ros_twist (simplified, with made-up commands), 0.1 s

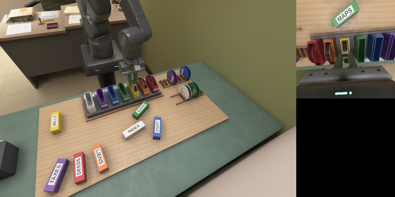R 448 73 113, 0 0 -100, 2 -100 0, 17. Base. Camera 942 -89 575, -59 31 -75, 42 91 4

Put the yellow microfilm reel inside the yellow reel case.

twist: {linear: {x: 0.000, y: -0.002, z: -0.029}, angular: {x: 0.00, y: 0.00, z: 0.00}}
gripper: {position: 0.014}
cmd_vel: {linear: {x: 0.000, y: 0.000}, angular: {z: 0.00}}
